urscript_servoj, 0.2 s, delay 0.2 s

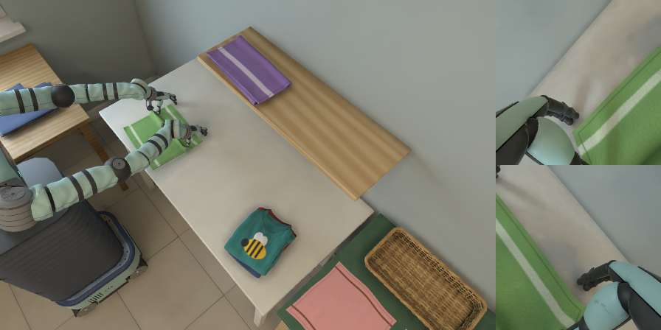R joints 76 16 -59 27 65 -48 40, 718 -117 14, 0 0 -100, 100 9 0, 78, tips 14 -6 104, 17 84 105, 3 86 105. L joints 73 14 -46 28 50 -54 47, 717 121 13, 0 0 -100, -100 -1 0, 81, tips 13 7 104, 17 -86 105, 3 -88 105. Torso joints 231. Base. Camera 330 -950 1276, 33 40 -86, 77 -63 0
servoj([1.3249, 0.2794, -1.0360, 0.4662, 1.1313, -0.8437, 0.7006]) # right
rq_move(7) # right
set_thumb([0.014, -0.006, 0.104]) # right
set_index([0.017, 0.084, 0.105]) # right
set_middle([0.003, 0.086, 0.105]) # right
servoj([1.2756, 0.2461, -0.8028, 0.4907, 0.8768, -0.9429, 0.8247]) # left
rq_move(0) # left
set_thumb([0.013, 0.007, 0.104]) # left
set_index([0.017, -0.086, 0.105]) # left
set_middle([0.003, -0.088, 0.105]) # left
set_torso([0.231])
set_base([0.000, 0.000, 0.0000])

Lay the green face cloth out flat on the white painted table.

servoj([1.3461, 0.2345, -1.0225, 0.3632, 1.1546, -0.8027, 0.6235]) # right
rq_move(1) # right
set_thumb([0.013, -0.013, 0.102]) # right
set_index([0.017, 0.086, 0.105]) # right
set_middle([0.003, 0.086, 0.106]) # right
servoj([1.3089, 0.2090, -0.7987, 0.3859, 0.8884, -0.8876, 0.7642]) # left
set_thumb([0.013, 0.016, 0.102]) # left
set_index([0.018, -0.088, 0.105]) # left
